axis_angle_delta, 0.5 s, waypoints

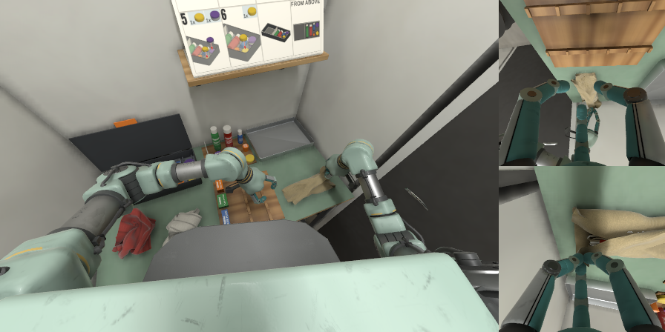R 489 -400 881, 33 -9 -94, 23 97 -1, 0, tips 0 -5 148, 8 6 148, -7 2 148. L 396 -94 935, 6 -50 -87, 80 54 -25, 43, tips 0 30 147, 26 -15 147, -26 -15 147. Base. Head -5 55. Camera 98 -8 1532, 57 -5 -82, -9 -100 0

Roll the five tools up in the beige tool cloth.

right position: -5.3 -2.7 -3.6; rotation: -0.01 -0.99 0.12 11.4; gripper: 3.0; thumb: 0.0 2.5 -1.6; index: -2.8 -1.7 -2.3; middle: 3.1 -1.6 -2.5
left position: 0.0 0.0 0.0; gripper: 4.3; thumb: 0.0 0.0 0.0; index: 0.0 0.0 0.0; middle: 0.0 0.0 0.0
base: 0.0 0.0 0.0
